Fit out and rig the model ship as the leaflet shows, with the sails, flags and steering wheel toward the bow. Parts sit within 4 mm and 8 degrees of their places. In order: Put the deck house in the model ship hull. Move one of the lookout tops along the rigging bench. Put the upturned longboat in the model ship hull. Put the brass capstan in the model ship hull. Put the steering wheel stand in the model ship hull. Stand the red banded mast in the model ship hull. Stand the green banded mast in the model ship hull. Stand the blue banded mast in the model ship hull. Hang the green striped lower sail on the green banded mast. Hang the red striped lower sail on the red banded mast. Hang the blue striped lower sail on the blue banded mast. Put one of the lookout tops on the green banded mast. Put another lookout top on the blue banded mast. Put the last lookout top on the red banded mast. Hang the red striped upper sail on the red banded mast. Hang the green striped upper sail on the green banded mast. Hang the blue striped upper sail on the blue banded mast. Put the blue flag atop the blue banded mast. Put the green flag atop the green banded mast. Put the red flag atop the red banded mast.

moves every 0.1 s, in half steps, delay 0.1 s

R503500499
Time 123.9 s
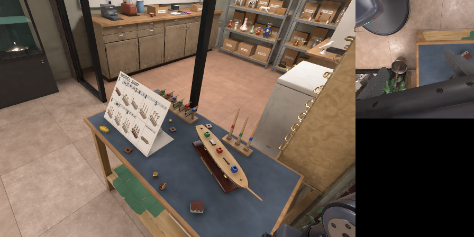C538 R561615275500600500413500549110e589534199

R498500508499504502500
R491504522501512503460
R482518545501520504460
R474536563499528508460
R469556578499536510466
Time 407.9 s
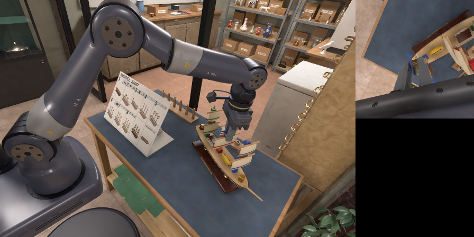C538 R550609368499600500489500599015e471525353

B508485513
B505489510
B503493506
hold
hold
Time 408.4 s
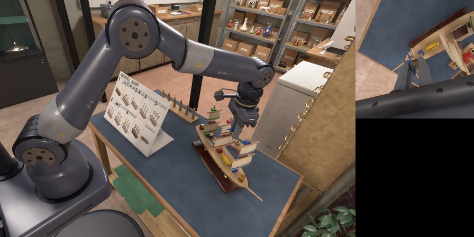C538 R555609371499600500486500599015e478525353

hold
hold
hold
R502494501500488500500
R508490502500472500500
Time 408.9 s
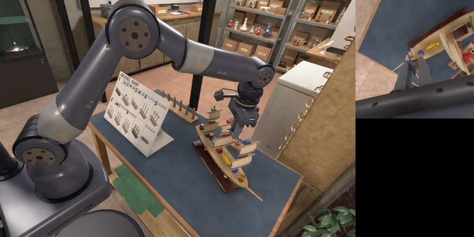C538 R555609371499600500485500599015e478525353

R513492506502456501500
R517494507502442501500
R520494509503432499500
R522494509503426499500
R522496509503424499500
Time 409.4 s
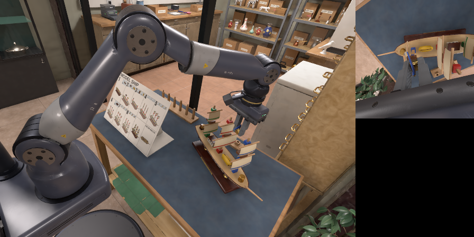C538 R560607374499600501438499579015e481528354

R522496509503424499500
R520498509501424498500
R520500509501424498500
R522500509503424499500
R522502509503424499500
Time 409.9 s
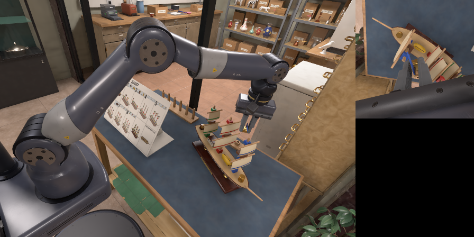C538 R566607376499600502402499519015e487533355

R521502507503430499500
R517504507503438499500
R511506506503454499500
R507506504501468498500
R504502501501484498500
